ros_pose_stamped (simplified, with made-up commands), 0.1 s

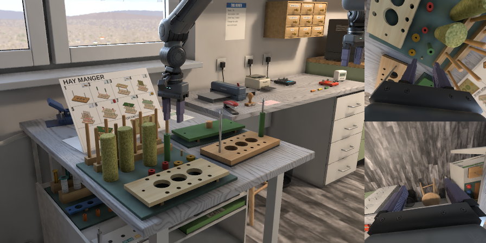R 254 -298 1043, 0 0 -100, 0 100 0, 94. L 364 591 916, 0 0 -100, 92 39 0, 42. Base. Camera -559 1207 1253, 78 -55 -30, -58 -82 0
right_pose: {position: {x: 0.2544, y: -0.2985, z: 1.0431}, orientation: {x: 0.000, y: 1.000, z: 0.000, w: 0.000}}
right_gripper: {position: 0.0940}
left_pose: {position: {x: 0.3643, y: 0.5906, z: 0.9157}, orientation: {x: 0.550, y: 0.835, z: -0.002, w: 0.002}}
left_gripper: {position: 0.0416}
base: {forward: 0.0000, left: 0.0000, turn_left: 0.000}

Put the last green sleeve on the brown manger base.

right_pose: {position: {x: 0.2541, y: -0.2987, z: 1.0430}, orientation: {x: 0.000, y: 1.000, z: 0.000, w: 0.000}}
left_pose: {position: {x: 0.3658, y: 0.6099, z: 0.9065}, orientation: {x: 0.531, y: 0.847, z: -0.002, w: 0.000}}
